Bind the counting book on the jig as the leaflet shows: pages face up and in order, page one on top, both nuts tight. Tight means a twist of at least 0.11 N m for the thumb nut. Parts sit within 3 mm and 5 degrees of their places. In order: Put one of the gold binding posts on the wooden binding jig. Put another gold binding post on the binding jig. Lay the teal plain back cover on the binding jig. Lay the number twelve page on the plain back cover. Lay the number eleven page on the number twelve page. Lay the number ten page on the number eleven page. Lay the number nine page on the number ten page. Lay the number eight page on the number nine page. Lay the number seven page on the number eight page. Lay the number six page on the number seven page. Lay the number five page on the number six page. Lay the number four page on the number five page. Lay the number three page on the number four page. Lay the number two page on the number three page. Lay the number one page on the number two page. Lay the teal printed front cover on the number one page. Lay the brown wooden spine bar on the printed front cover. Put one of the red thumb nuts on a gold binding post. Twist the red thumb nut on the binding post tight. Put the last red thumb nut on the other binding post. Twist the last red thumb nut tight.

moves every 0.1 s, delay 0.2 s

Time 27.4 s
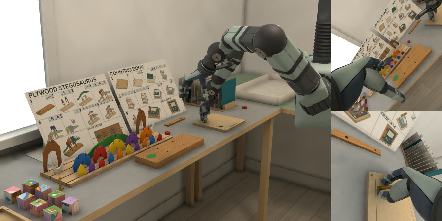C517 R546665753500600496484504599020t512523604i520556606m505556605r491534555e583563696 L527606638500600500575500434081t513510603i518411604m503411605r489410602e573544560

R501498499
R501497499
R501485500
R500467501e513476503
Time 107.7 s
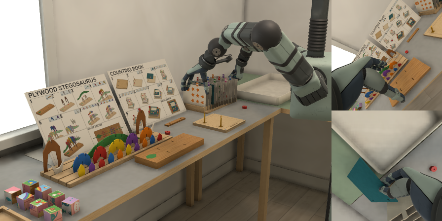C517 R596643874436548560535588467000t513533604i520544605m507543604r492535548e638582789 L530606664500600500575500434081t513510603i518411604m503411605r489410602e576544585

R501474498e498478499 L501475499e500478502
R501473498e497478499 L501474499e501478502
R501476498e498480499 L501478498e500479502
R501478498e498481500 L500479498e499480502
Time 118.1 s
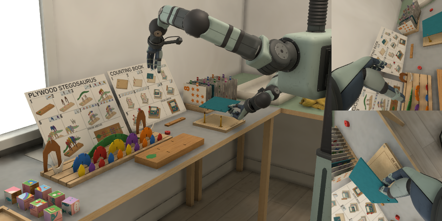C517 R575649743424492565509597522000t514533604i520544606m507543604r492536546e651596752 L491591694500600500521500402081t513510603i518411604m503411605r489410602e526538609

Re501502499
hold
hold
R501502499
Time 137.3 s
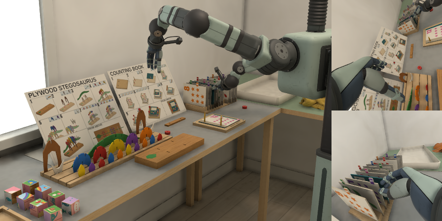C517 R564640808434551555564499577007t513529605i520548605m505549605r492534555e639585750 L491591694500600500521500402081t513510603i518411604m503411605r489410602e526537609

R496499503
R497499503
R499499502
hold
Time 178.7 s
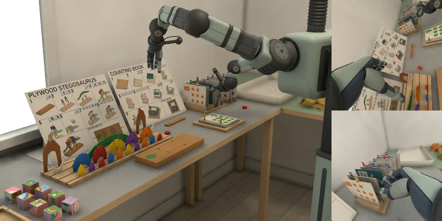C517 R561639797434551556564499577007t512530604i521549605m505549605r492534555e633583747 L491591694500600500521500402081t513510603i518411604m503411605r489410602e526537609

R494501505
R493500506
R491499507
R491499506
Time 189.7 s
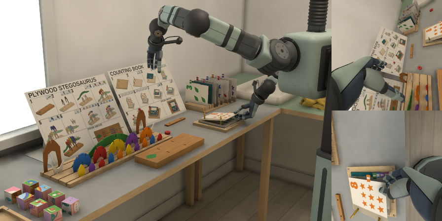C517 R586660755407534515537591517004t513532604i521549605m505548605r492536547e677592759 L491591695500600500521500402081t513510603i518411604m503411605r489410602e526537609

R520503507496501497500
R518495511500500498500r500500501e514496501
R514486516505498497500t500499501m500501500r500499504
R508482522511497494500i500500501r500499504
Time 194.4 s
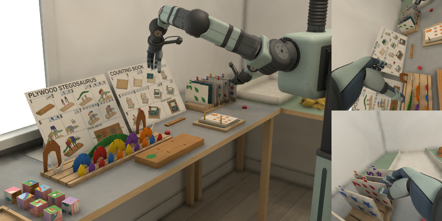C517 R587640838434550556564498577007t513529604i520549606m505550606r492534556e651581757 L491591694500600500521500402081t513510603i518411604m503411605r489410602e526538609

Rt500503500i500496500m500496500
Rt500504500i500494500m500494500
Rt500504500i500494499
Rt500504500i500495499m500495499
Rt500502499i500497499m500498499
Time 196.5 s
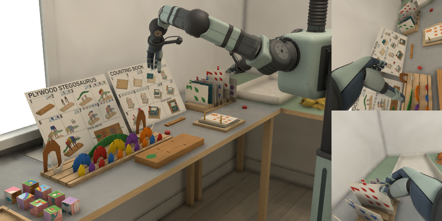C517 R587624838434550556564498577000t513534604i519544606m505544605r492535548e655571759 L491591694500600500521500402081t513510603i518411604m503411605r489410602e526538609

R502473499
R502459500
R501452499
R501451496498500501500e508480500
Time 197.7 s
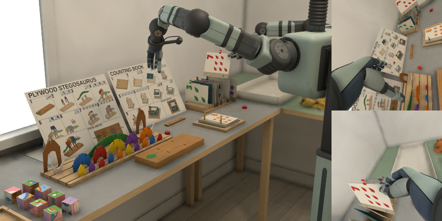C517 R587601820422544544559529576000t513534604i519544606m505543605r492536547e669559762 L491591695500600500521500402081t513510603i518411604m503411605r489410602e526537609

R501515465486498512500
R502517465487498512500
R502518464487498512500
R502519464486498512500
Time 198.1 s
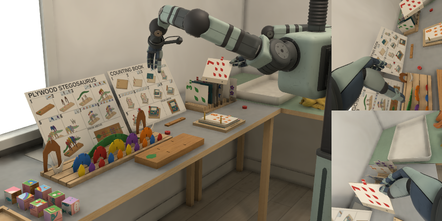C517 R587608807414538534550551570000t513534604i519544606m505544605r492536547e677563763 L491591694500600500521500402081t513510603i518411604m503411605r489410602e526537609

R502521465486499512500
R502523465486499512500
R501524464486498512500
R501526464487498512500e515525496
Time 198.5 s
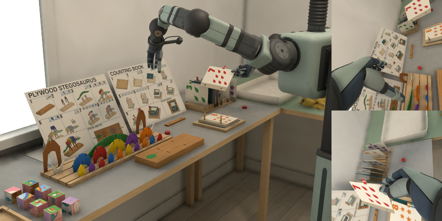C517 R586618789407526525536575556000t513534604i519544606m505544605r492536547e684569762 L491591694500600500521500402081t513510603i518411604m503411605r489410602e526537609

R502528464486498511500
R502529465486499511500
R501531466486499512500
R502533467486499511500
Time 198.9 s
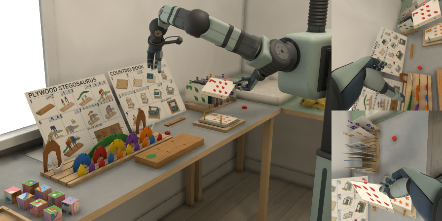C517 R586629773403514519520590539000t513534604i519544606m505544605r492536547e691579761 L491591695500600500521500402081t513510603i518411604m503411605r489410602e526538609

R502530470487499510500
R501526475490499508500
R501519482493499506500
R501510490496499504500
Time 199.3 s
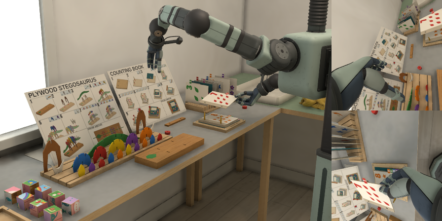C517 R586641761401503516507597522000t513534604i519544606m505544605r492536547e694589758 L491591695500600500521500402081t513510603i518411604m503411605r489410602e526538609

Rt501516493m500494497
hold
hold
R500500499499502497500
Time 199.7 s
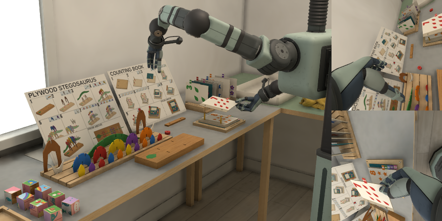C517 R586647756401498515500599516000t513534604i519544606m506544605r492536547e695594756 L491591695500600500521500402081t513510603i518411604m503411605r489410602e526538609

R499503499497504494500
R499510499498503496500
R501516500e496510497
R502514499500500499500e498510496
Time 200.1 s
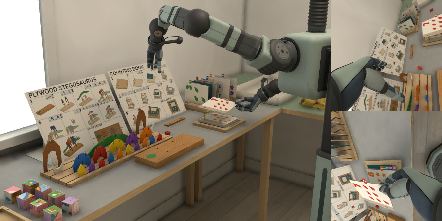C517 R585648756402503518506599513000t512534604i519544606m506544605r492536547e693593757 L491591695500600500521500402081t513510603i518411604m503411605r489410602e526538610

R501507499
R501505500
R501506500
R501507500501500500500
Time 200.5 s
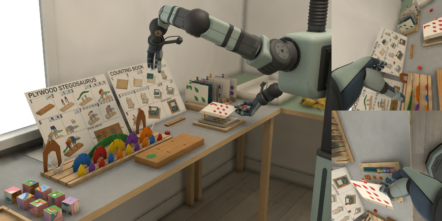C517 R586653756402505519507599513000t512534604i519544606m506544605r492536547e692596756 L491591695500600500521500402081t513510603i518411604m503411605r489410602e526537609

R501507499
R501505499501500499500
hold
hold
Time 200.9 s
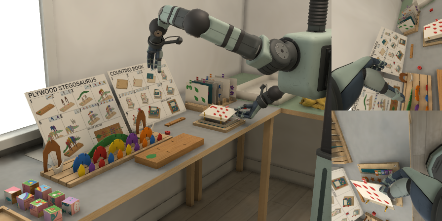C517 R586657756402505519508599514000t512534604i519544606m506544605r492536547e691598755 L491591695500600500521500402081t513510603i518411604m503411605r489410602e526537609

hold
R500501498502501496500t501508497i499496498m499496498
R499503496504501491500t501500500i500499500m500499500
R499503497501502487500t500499500i500501500m500501500
R499501498498503485500
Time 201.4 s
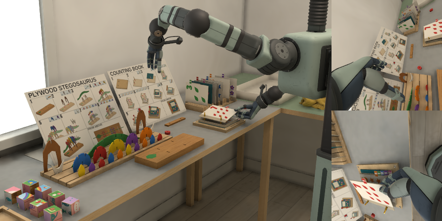C517 R586657755402508519511598516000t512533604i519544606m506544605r492536547e690598755 L491591695500600500521500402081t513510603i518411604m503411605r489410602e526537609

R500499499496503484500t499500500i500501500m500502500
R500499500495503484500t499499500i500501500
R500501501494503484500t500498500i499503500m500503500
R502502501493503485500m500502500
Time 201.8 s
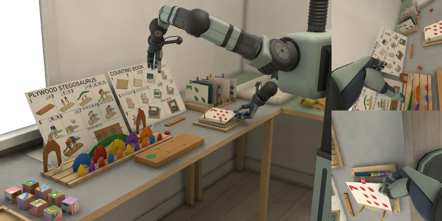C517 R585659755407529522532594513001t513532604i520545606m506546605r492536547e680594758 L491591695500600500521500402081t513510603i518411604m503411605r489410602e526537609

R507502503494503490500t500500499i500501500
R512503504495501496500t500501500
R518504506494500501500
R521505508495500503500t500501500
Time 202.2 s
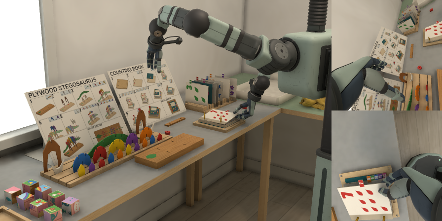C517 R586660755415548523550587504006t513530604i519548606m506548606r492536547e670591759 L491591694500600500521500402081t513510603i518411604m503411605r489410602e526537609

R520499511499499502500e524500500
R515491514504497499500t500499500i500502499m500501499r500499504e514495501
R507489520509496495500m500501500e500491503
R500490526513495493500m499501500r500499505
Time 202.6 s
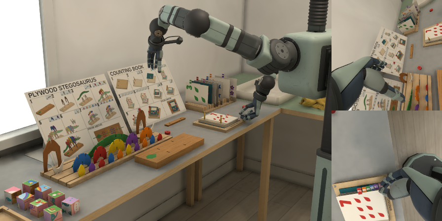C517 R593662758415549520549587497004t513531604i519548606m506548606r492536547e680590759 L491591695500600500521500402081t513510603i518411604m503411605r489410602e526537609

R497490528515494492500i501501500r500499504
R496489529515495492500r500499504
R496489528515495492500
R495488527516495492500
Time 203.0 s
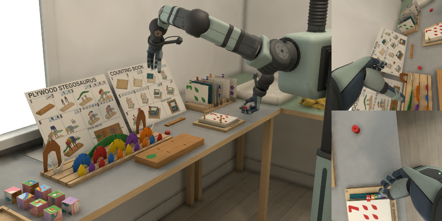C517 R595657770418553522556581517007t512530604i519549605m505549605r492534553e677586761 L491591694500600500521500402081t513510603i518411604m503411605r489410602e526537609

R494488526516496491500
R493488526515497491500
R493488525515496492500
R492488524516496492500
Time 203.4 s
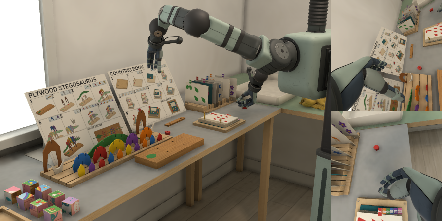C517 R593652782423557529564566538007t512530604i520549605m505549605r492534555e669581761 L491591695500600500521500402081t513510603i518411604m503411605r489410602e526537609

R492489524516497492500e480498496
R491489523515496492500
R490489522515496493500
R489489521516496493500
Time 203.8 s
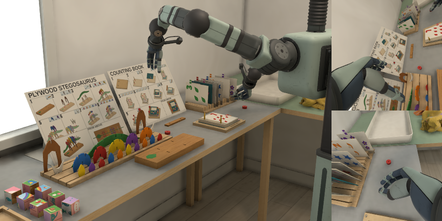C517 R589647794429559539569546555007t512530604i520549605m505549605r492534555e661579760 L491591694500600500521500402081t513510603i518411604m503411605r489410602e526537609

R488490520516496493500
R487490518516496494500
R487491517516495494500
R487492515515495495500
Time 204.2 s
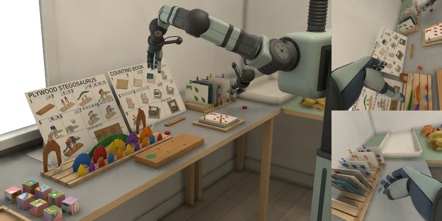C517 R585643803433558546569527567007t512530604i520549605m505549605r492534555e653577758 L491591694500600500521500402081t513510603i518411604m503411605r489410602e526537609

R489494511512496496500
R493496507509497497500
R497497503
hold
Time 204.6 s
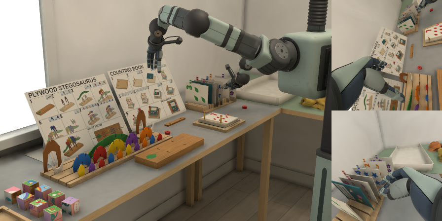C517 R579639811434552554566504575007t512530604i520549605m505549605r492534555e645576755 L491591694500600500521500402081t513510603i518411604m503411605r489410602e526537609

hold
R502500500
hold
R501500500
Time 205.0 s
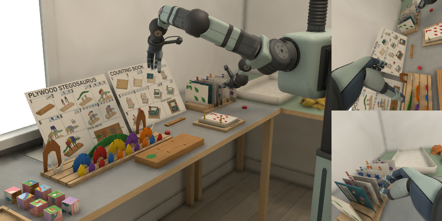C517 R577638812434551556564498577007t512530604i520549605m505549605r492534555e644576755 L491591694500600500521500402081t513510603i518411604m503411605r489410602e526537609

R497501503
R493502506
R492503507
R493502506501500500500
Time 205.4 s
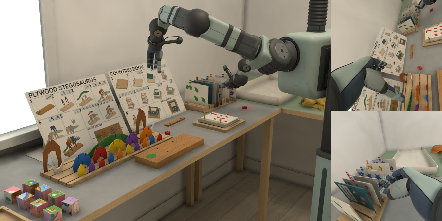C517 R576639813434551556564498577007t512530604i520549605m505549605r492534555e643576754 L491591694500600500521500402081t513510603i518411604m503411605r489410602e526537609

R493501505
R494500506
R494499505
R495499504
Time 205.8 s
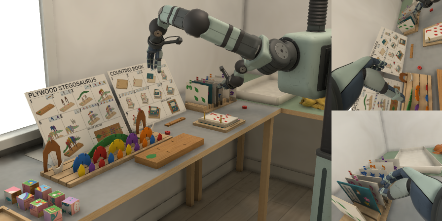C517 R572640816435550557564497577007t512530604i520549605m505549605r492534555e639579752 L491591694500600500521500402081t513510603i518411604m503411605r489410602e526537609

R496499503
R497499503
R499499502
hold
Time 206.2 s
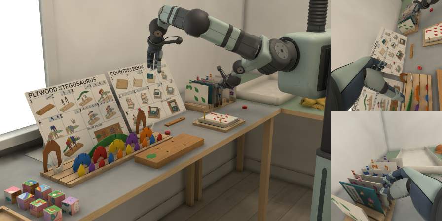C517 R569640818435550556564498577007t512530604i520549605m505549605r492534555e636580749 L491591694500600500521500402081t513510603i518411604m503411605r489410602e526537609

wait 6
Rt500502500i500498500m500497500
Rt500503500i500496500m500495500
Rt500503500m500495500
Rt500503500i500496500m500495500
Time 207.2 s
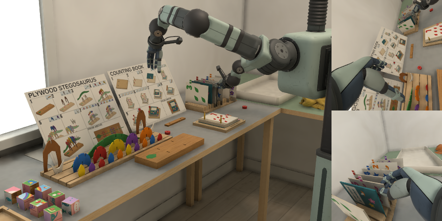C517 R569640819434550556564498577006t513531604i520549605m505549605r492534555e635580749 L491591694500600500521500402081t513510603i518411604m503411605r489410602e526537609

Rt500499500i500496500m500500499
Rt500503499i499499500m500498499
Rt501510496i499498498m500495497r500500498
Rt502516494i498495497m499493496
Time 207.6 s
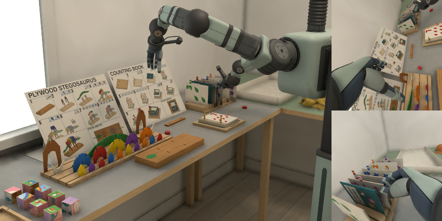C517 R569640819434550557564498577000t513532604i520545605m505545606r492534555e635580749 L491591694500600500521500402081t513510603i518411604m503411605r489410602e526537609

Rt502516494i498494497m499492496r500500497
R502499499
Rr500500498
Rr500500498
R502497500r500500498
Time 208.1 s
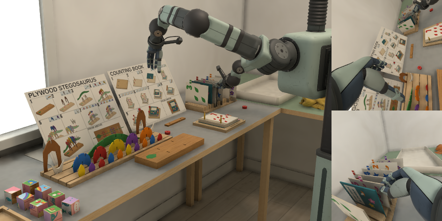C517 R569640819434550557564498577000t513534604i519545605m505544605r492534552e635580749 L491591694500600500521500402081t513510603i518411604m503411605r489410602e526537609

R502493499
R502486499r500500498
R501480500
R501476500
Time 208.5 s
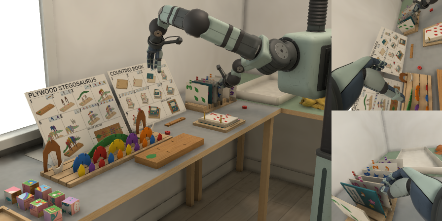C517 R569638819435550556564497577000t512534604i519545605m505544605r492534550e636580749 L491591695500600500521500402081t513510603i518411604m503411605r489410602e526537609

R502474500r500501499
R502477499
R502484499
R502490500
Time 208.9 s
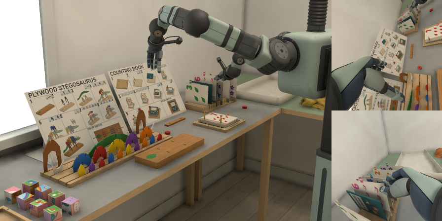C517 R569628819434550556564498577000t513534604i519545605m505544605r492534548e638573751 L491591694500600500521500402081t513510603i518411604m503411605r489410602e526537609

Rt501514494r500501499
hold
hold
R501486499
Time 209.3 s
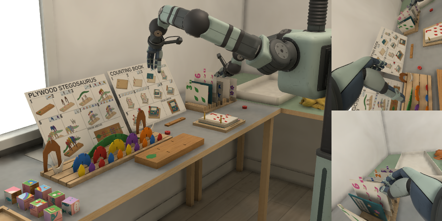C517 R569625819435550556564498577000t513534604i519545605m505544605r492535548e639570752 L491591694500600500521500402081t513510603i518411604m503411605r489410602e526537609

R501470500
R502456500
R503451498499500501500
R504460489496500505500
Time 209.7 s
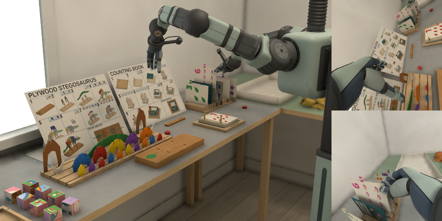C517 R569617819435550556564498577000t513534604i519545605m505544605r492536547e640567753 L491591695500600500521500402081t513510603i518411604m503411605r489410602e526537609

R506475479492500509500
R509490473489500512500t500513495r500501500
R509502470487500513500
R509510470486500513500
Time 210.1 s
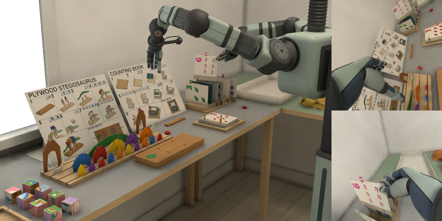C517 R570603814431549553564507576000t513534604i519545605m505544605r492536547e645557755 L491591694500600500521500402081t513510603i518411604m503411605r489410602e526537609

R509513470487499513500
R510516470486499514500
R510517470486499514500e523518508
R510519470486498513500
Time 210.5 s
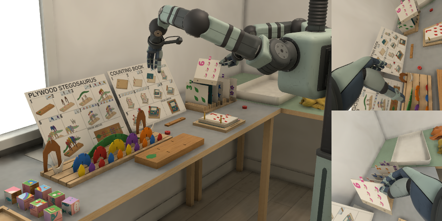C517 R573607799420543543558538572000t512534604i519545605m505543605r492536547e654559759 L491591694500600500521500402081t513510603i518411604m503411605r489410602e526537609

R510521472486498512500
R510523473486498512500
R510523473486498513500
R510524473486498513500
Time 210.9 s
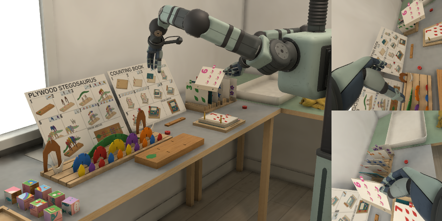C517 R576616786412534533547563562000t512534604i519545605m505543605r492536547e664566762 L491591694500600500521500402081t513510603i518411604m503411605r489410602e526538609

R510525473485498512500
R510526474485498512500
R510527475486498512500
R511527475486498512500t500514494i500494498
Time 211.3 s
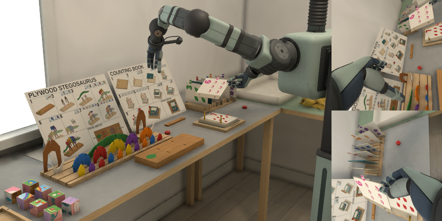C517 R579626775406524525533580549000t512534604i519545605m505543605r492536547e676575763 L491591694500600500521500402081t513510603i518411604m503411605r489410602e526538609

R511526476485498513500
R511526477485498512500
R510524478486498512500e520523490
R508519482489498510500e515519491
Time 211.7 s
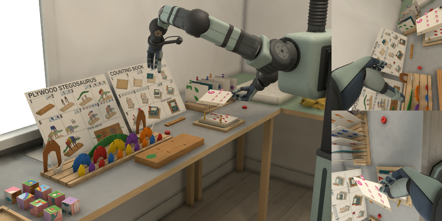C517 R584639763402509518514595528000t512534604i520545605m505543605r492536547e688585760 L491591694500600500521500402081t513510603i518411604m503411605r489410602e526538609

R506513488492499507500e509514493
R503506494496500504500e504508496
R502502498e501502499
hold
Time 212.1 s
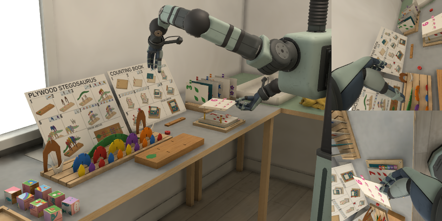C517 R586647756401499515501599513000t512534604i520544605m505543605r492536547e695593756 L491591695500600500521500402081t513510603i518411604m503411605r489410602e526537609

hold
hold
hold
R500500499
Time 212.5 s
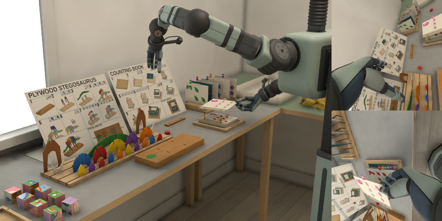C517 R586647756401499515501599513000t512533604i520544605m505543605r492536547e695593756 L491591695500600500521500402081t513510603i518411604m503411605r489410602e526537609

R499500499
hold
hold
hold
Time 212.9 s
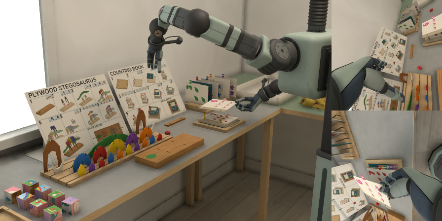C517 R586647756401499515501599513000t512533604i520544605m505543605r492536547e695593756 L491591695500600500521500402081t513510603i518411604m503411605r489410602e526537609

R502505498503499503500
R503511496505499505500
R503513497
R501510499
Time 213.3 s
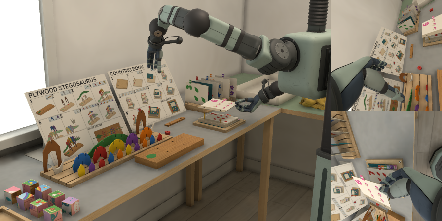C517 R586649755401496514498599516000t512533604i520544605m505543605r492536547e695594756 L491591694500600500521500402081t513510603i518411604m503411605r489410602e526537609

R501508499
R501506500
R501505500
R501506499
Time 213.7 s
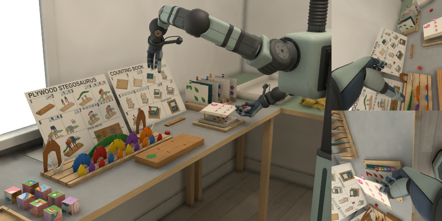C517 R586653755401494514497598518000t512533604i520544605m505543605r492536547e694598754 L491591695500600500521500402081t513510603i518411604m503411605r489410602e526537609

R501507499501500500500
R501507500502500499500
R500504500
hold
